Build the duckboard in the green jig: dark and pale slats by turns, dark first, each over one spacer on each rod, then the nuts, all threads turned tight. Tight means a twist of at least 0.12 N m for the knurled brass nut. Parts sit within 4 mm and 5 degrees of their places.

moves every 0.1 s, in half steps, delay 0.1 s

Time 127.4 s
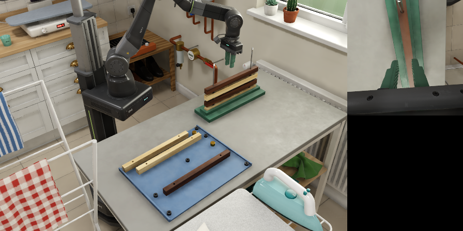C536 R555714653496600497445500583023e473619667

R436436428494516511500
R431458419492518514500
R426480414493518516500
R424508414493518516500
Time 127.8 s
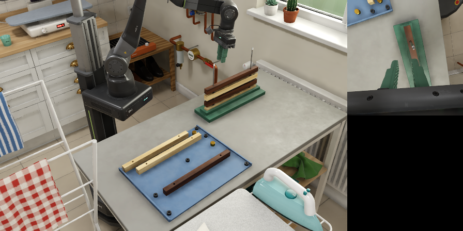C536 R540700635485599493456500590023e463613660

R426528416493518516500
R431550423495518515500
R437566430495518515500
R445580441495518515500
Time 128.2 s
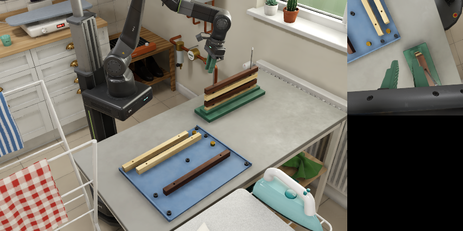C536 R527705620475596492467499594023e462613656

R453588452495518515500
R460596460495516515500
R468602469496516513500
R476604478496514513500
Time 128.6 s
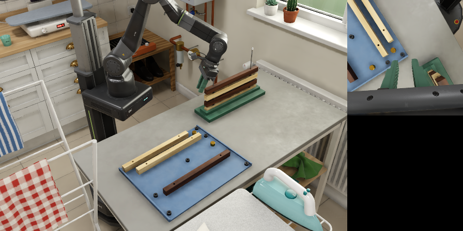C536 R517725609463593493480500598023e471618649

R481606485498514513500
R486608490498514511500
R489606494499512508500
R494594499499508506500
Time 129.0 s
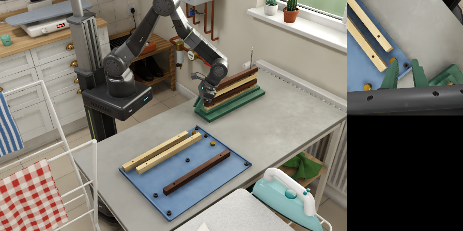C536 R513748605453588496491500600023e485630642

R496578501499506504500
R496554503
R498532500
R498512500
